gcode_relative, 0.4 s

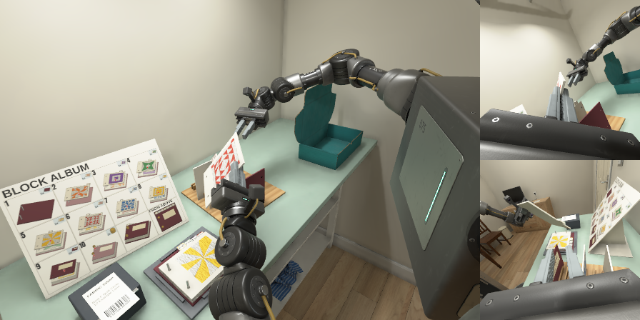R 568 -302 259, 14 94 -30, 99 -15 -1, 22. L 492 -46 290, 33 -90 27, -67 -43 -60, 3. Base. Camera 299 459 620, 30 -82 -50, -95 -32 -5

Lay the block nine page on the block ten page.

T1 G91 G1 X4.6 Y-20.4 Z-12.1 A-13.4 B3.0 C-9.9 S21.7
T2 G91 G1 X1.1 Y2.7 Z-37.2 A9.6 B-7.4 C10.0 S0.3
